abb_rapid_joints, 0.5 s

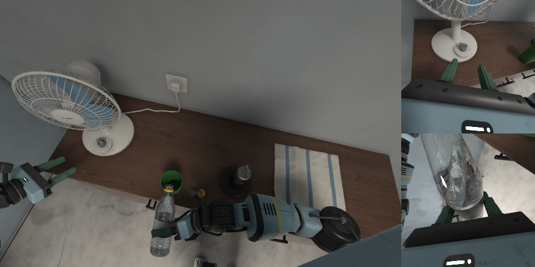R joints 93 -14 -93 88 -97 35 -128, 246 329 74, -34 79 -50, 46 -33 -83, 60. L joints 118 113 -106 80 -24 55 91, 354 689 119, 79 -34 -51, -41 -91 -2, 48. Torso joints 385. Camera 270 248 745, 44 5 -89, 22 -97 6
T_ROB_R: MoveAbsJ [93.0,-13.9,-92.7,87.7,-96.9,34.7,-127.8], vmax, fine, tool0;
T_ROB_R: g_MoveTo 60.4;
T_ROB_L: MoveAbsJ [118.0,113.4,-105.8,79.6,-23.5,54.6,90.7], vmax, fine, tool0;
T_ROB_L: g_MoveTo 48.4;
Set_torso [384.7];

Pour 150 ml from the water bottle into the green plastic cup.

T_ROB_R: MoveAbsJ [93.0,-13.8,-92.6,87.8,-96.9,34.7,-127.8], vmax, fine, tool0;
T_ROB_R: g_MoveTo 50.5;
T_ROB_L: MoveAbsJ [118.0,113.4,-105.8,79.7,-23.5,54.6,90.7], vmax, fine, tool0;
